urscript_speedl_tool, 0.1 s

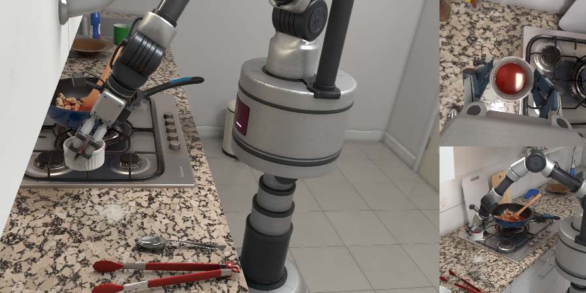R -256 492 930, -49 87 -1, -4 -1 100, 88. Camera 633, 5 44 90, 99 -11 0

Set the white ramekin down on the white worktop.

speedl(in_tool([-0.091, -0.101, 0.120, 0.11, 0.05, -0.14]), a=5)
rq_move(90)
